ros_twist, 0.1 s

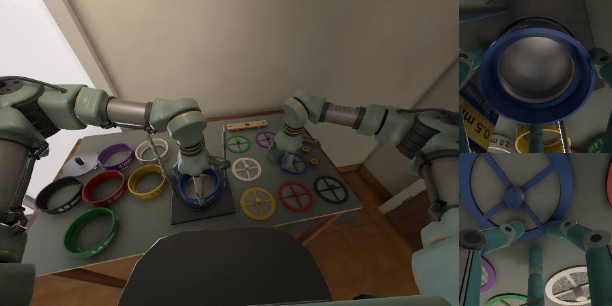R 524 -234 32, 0 0 -100, -58 81 0, 30, tips 0 -23 147, 20 11 147, -20 12 147. L 406 74 86, 0 0 -100, -98 -19 0, 119, tips 0 69 147, 58 -32 147, -58 -32 147. Base. Head -3 47. Camera 106 -5 537, 68 -4 -73, -6 -100 0

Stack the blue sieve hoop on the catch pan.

right_twist: {linear: {x: 0.001, y: 0.003, z: 0.033}, angular: {x: 0.00, y: 0.00, z: 0.00}}
right_gripper: {position: 0.030}
right_thumb: {thumb_x: 0.000, thumb_y: 0.000, thumb_z: 0.000}
right_index: {index_x: 0.000, index_y: 0.000, index_z: 0.000}
right_middle: {middle_x: 0.000, middle_y: 0.000, middle_z: 0.000}
left_twist: {linear: {x: 0.000, y: 0.000, z: 0.000}, angular: {x: 0.00, y: 0.00, z: 0.00}}
left_gripper: {position: 0.104}
left_thumb: {thumb_x: 0.000, thumb_y: 0.000, thumb_z: 0.000}
left_index: {index_x: 0.000, index_y: 0.000, index_z: 0.000}
left_middle: {middle_x: 0.000, middle_y: 0.000, middle_z: 0.000}
cmd_vel: {linear: {x: 0.000, y: 0.000}, angular: {z: 0.00}}
head: {pan: 0.00, tilt: 0.00}
